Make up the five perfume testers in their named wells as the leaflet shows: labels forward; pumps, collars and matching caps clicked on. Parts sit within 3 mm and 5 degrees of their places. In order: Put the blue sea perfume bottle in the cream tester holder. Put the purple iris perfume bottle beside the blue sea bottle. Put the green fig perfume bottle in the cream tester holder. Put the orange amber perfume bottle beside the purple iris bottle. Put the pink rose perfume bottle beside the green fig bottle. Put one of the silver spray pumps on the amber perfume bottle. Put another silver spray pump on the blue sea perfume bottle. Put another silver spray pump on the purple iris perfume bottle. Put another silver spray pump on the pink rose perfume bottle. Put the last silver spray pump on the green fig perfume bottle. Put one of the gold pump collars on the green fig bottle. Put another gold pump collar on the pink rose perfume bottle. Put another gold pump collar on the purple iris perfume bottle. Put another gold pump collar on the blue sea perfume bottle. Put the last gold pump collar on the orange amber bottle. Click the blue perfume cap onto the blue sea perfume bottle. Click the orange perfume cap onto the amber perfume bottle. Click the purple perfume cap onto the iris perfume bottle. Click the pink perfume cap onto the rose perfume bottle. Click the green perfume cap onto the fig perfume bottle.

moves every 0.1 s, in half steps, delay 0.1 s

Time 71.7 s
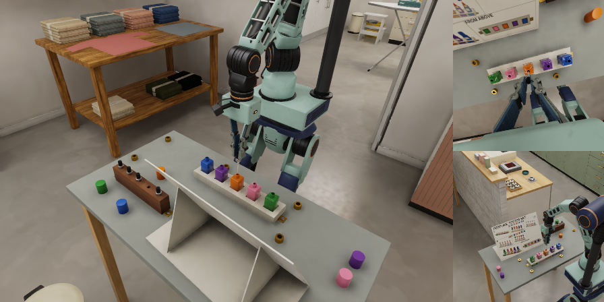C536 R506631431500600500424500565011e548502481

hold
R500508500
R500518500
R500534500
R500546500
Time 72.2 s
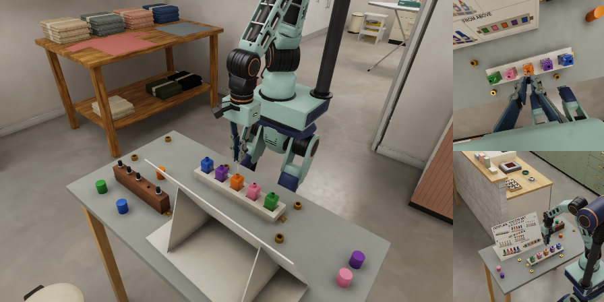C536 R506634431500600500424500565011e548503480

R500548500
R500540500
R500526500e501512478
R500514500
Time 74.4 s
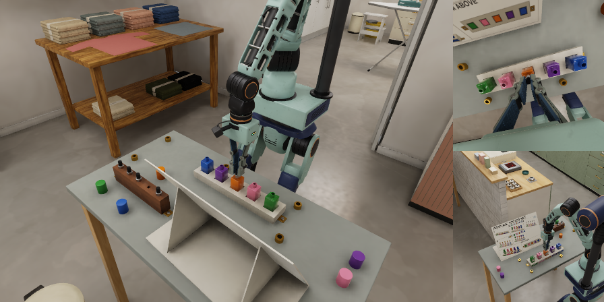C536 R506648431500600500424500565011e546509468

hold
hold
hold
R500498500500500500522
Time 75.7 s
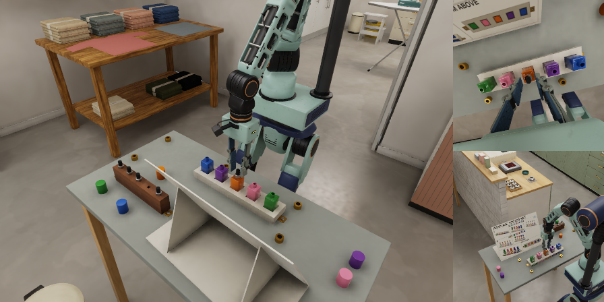C536 R506646430500600500424500565033e547508470

R436470503
R411484504
R401492506
R401496506
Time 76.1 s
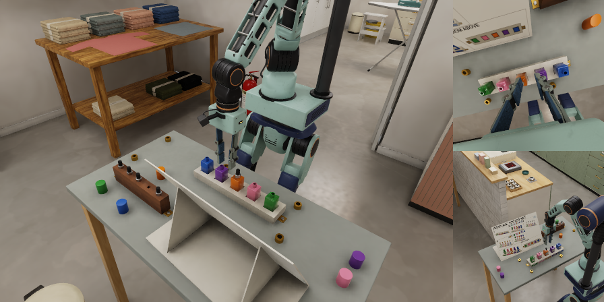C536 R494639431500600500424500565033e542507472

R401496506
R401498506
R399498505e450528475
R401498506e450530477
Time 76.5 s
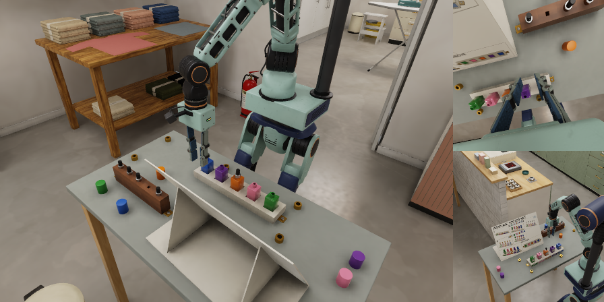C536 R472638433500600500424500565033e531512467

R401496506e445532482
R398496507e441534488
R399496505e439538489
R399496505e439542491
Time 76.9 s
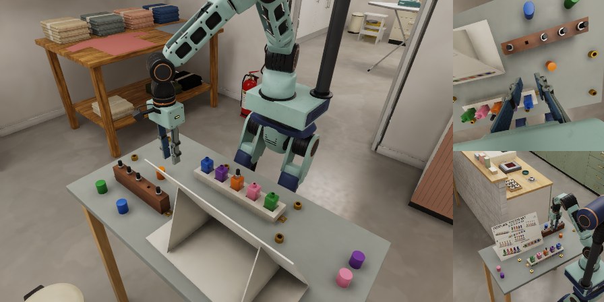C536 R450638435501600500424500565034e518519463

R401498506
R401500506
R407502505
R425512505
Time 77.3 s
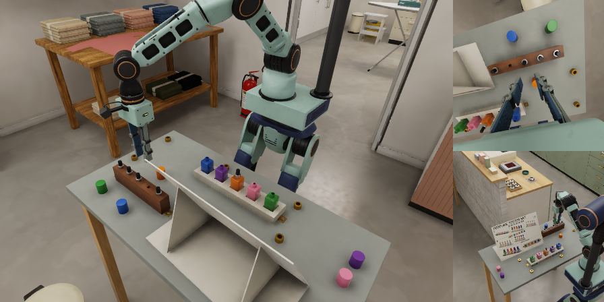C536 R428637436501600500424500565033e504530461

R450520504
R475524501
R494522501
R500514498
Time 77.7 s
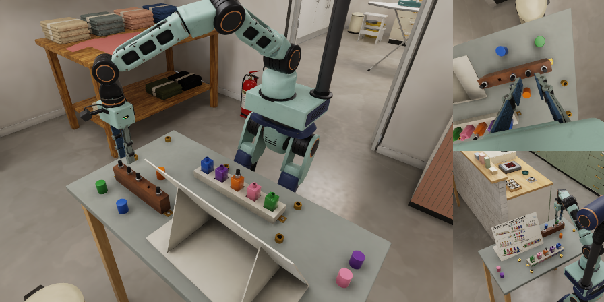C536 R416641438501600500424500565033e494538462

R500508500
R500504500
hold
hold
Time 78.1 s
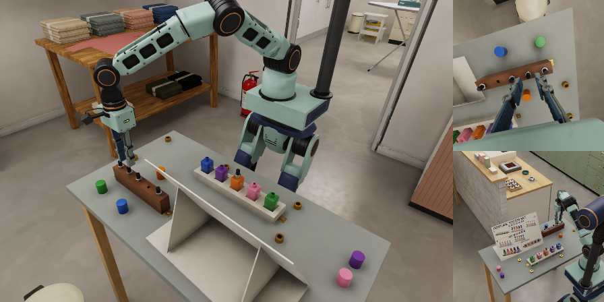C536 R416643437500600500424500565033e494539462

R502512500
R502524502
R500532502
R500530502
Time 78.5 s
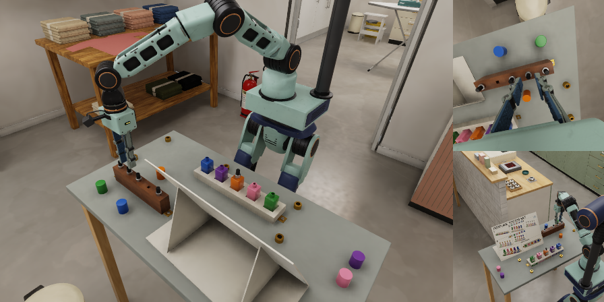C536 R417645437500600500424500565033e494540461

R500522500
R500514500
hold
R500502500
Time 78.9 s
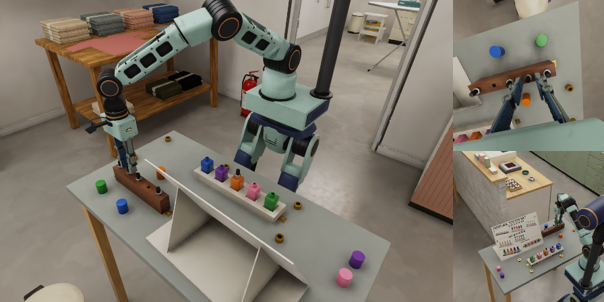C536 R417651438500600500424500565033e493542461

hold
hold
R500500500500500500466
hold
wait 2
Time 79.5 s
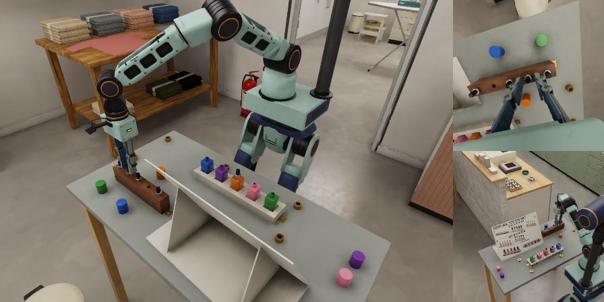C536 R417651438500600500424500565032e492542461

hold
hold
hold
hold
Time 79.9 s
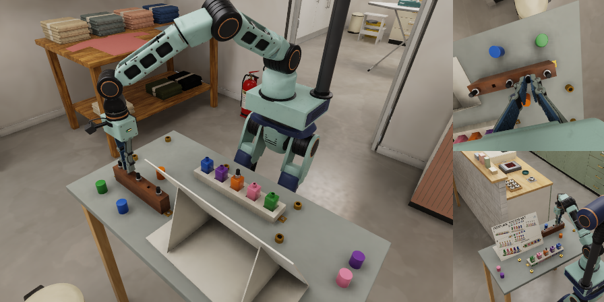C536 R417651438500600500424500565011e493542461

R500488500
R500468500
R502444500
R500420500e519468508
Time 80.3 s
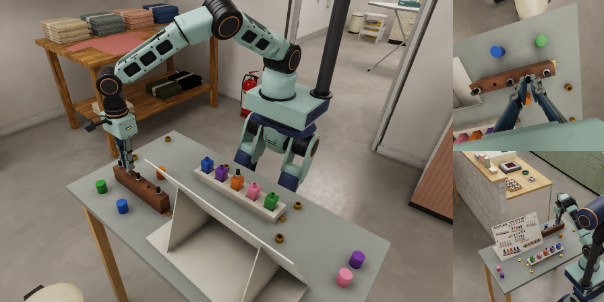C536 R417648438500600500424500565011e493540461

R523422507e533454507
R564442516e557434512
R595466524e574424516
R606478529
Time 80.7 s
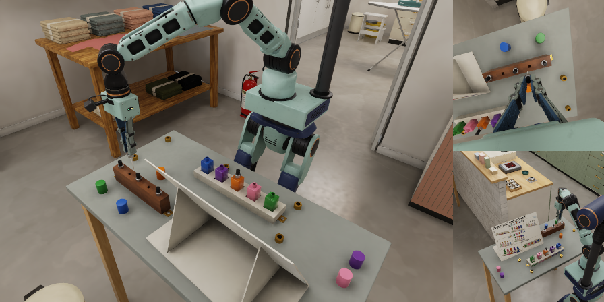C536 R420634439500600500424500565011e501529464

R606484529
R606488529
R608488529
R608486529
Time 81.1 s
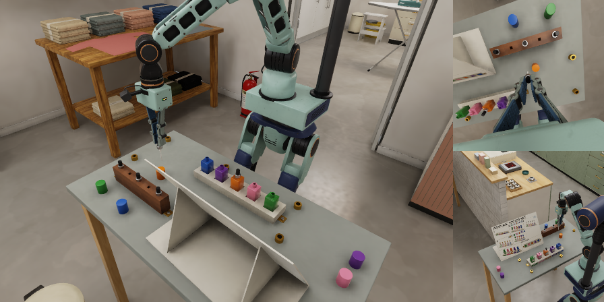C536 R446629445499600499424500565011e519514470

R608486529
R608488529
R595496526
R574508520
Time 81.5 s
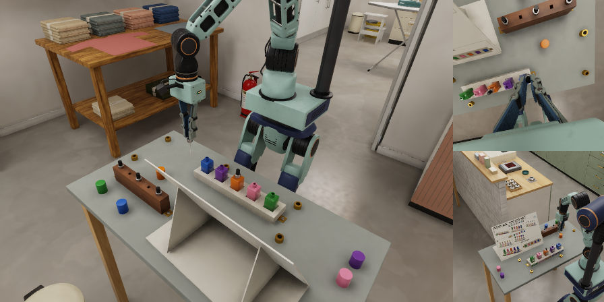C536 R470626451499600499424500565011e533502483

R545518511
R518522504
R504520501e498508479
R500514500
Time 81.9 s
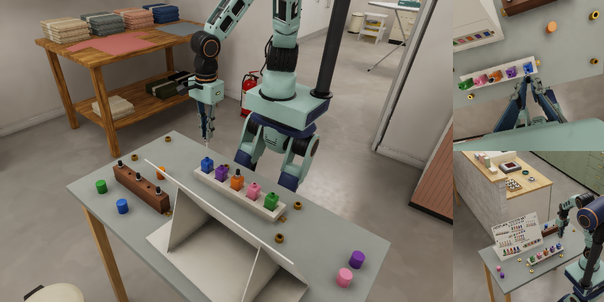C536 R481628454499600500424500565011e537500488

R500506498
hold
hold
R498508500
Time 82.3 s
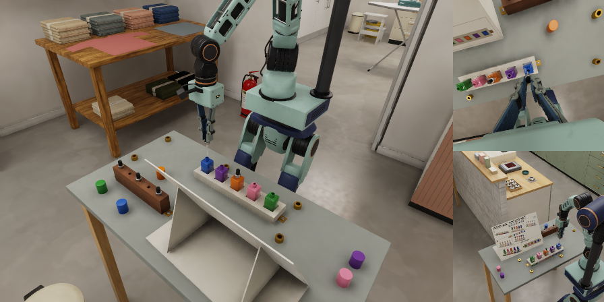C536 R481631454500600500424500565011e537501485

R496518501
R498534502
R500544500
R500546498
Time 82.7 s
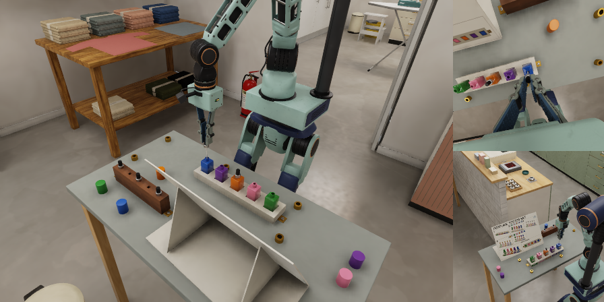C536 R480635454500600500424500565011e536502482

R500542500
R500528500
R500514500
hold
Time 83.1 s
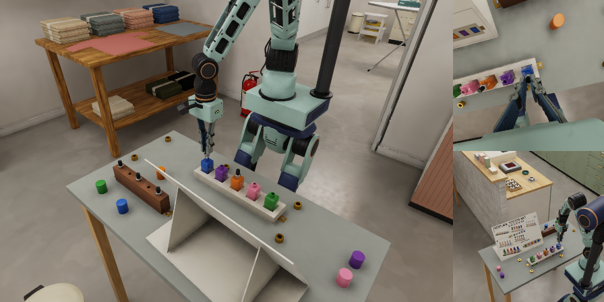C536 R480643454500600500424500565011e532506477

hold
R500500500
hold
hold
R502504498
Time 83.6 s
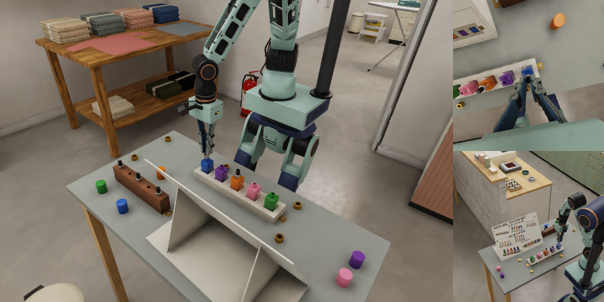C536 R480644454500600500424500565011e532506476

R502508498
R502510500
R500510500
R500510500
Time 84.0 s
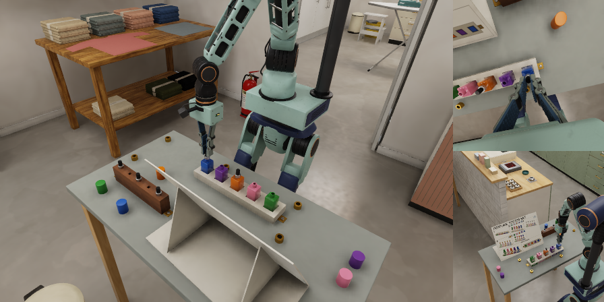C536 R481646453500600500424500565011e531506475

R500510500
R500512500
R500512500
R500516500
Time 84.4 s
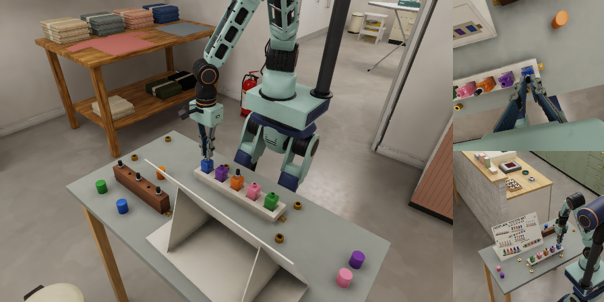C536 R481647453500600500424500565011e530507474

R500518500
R500524500
R498502500
R500498500
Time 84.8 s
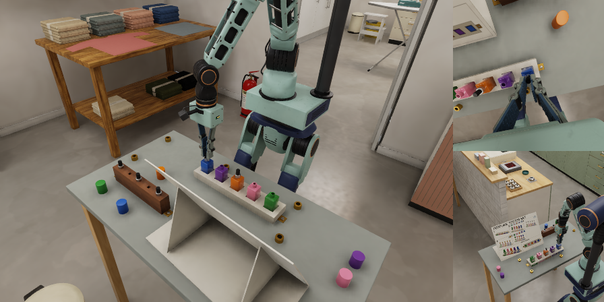C536 R481648453500600499424500565012e529508474

R500498500
hold
hold
hold
R500498500500500500522
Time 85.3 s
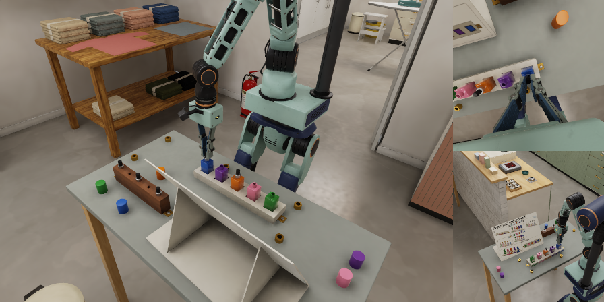C536 R481648453500600500424500565011e530507474

hold
hold
hold
hold
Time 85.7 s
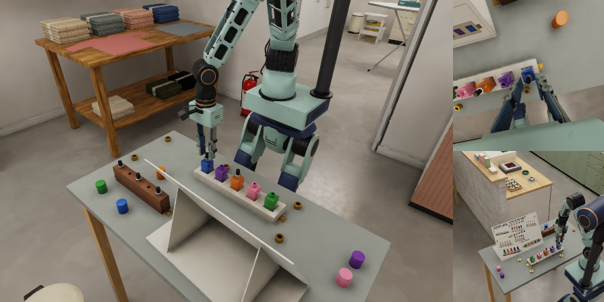C536 R481648453500600500424500565034e530507474

hold
R502494500
R500474500
R486460499
R454462494
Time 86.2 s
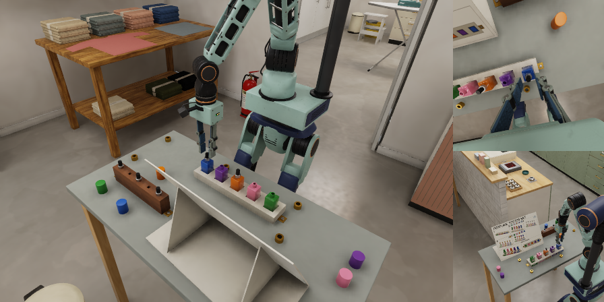C536 R480644453500600500424500565033e531506476

R422474490
R402488488
R392494487
R392496487
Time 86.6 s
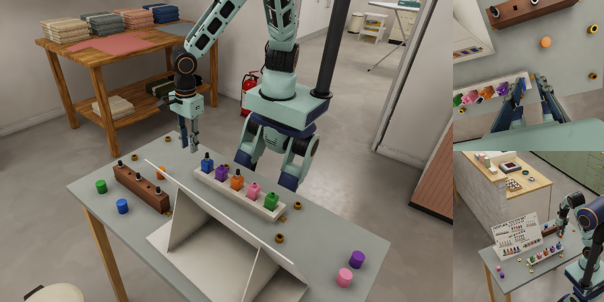C536 R466639452500600500424500565033e526508474

R393496485
R395496486
R392494487e439548479
R392494487e437554480
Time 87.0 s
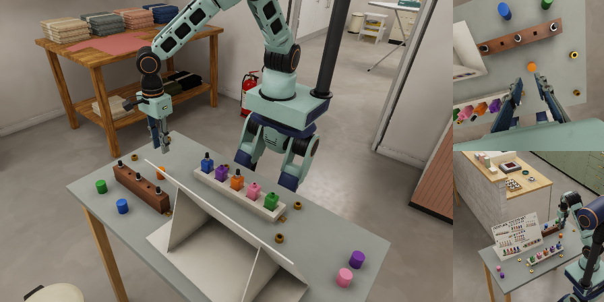C536 R440638449501600500424500565034e512518469

R392496487
R392498487
R401502487
R424514490
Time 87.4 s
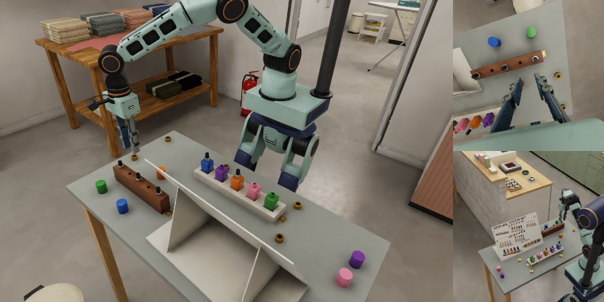C536 R416637447501600501424500565033e496531466

R450520494
R476522497
R494520499
R500514498
